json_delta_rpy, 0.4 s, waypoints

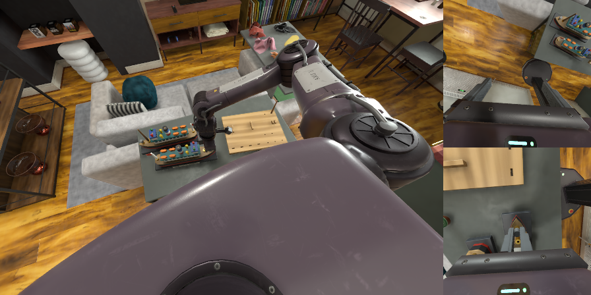R 400 -145 80, 0 0 -100, -94 34 0, 11. L 347 384 499, 0 0 -100, 0 -100 0, 110. Base. Head -31 65. Camera 105 -31 739, 37 -22 -90, -52 -85 0

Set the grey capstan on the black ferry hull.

{"right": {"position": {"x": -0.1, "y": 0.2, "z": -0.7}, "rotation": {"roll": 0.4, "pitch": -0.2, "yaw": 0.0}, "grip": 0.24}, "left": {"position": {"x": 0.9, "y": -0.3, "z": 0.1}}}
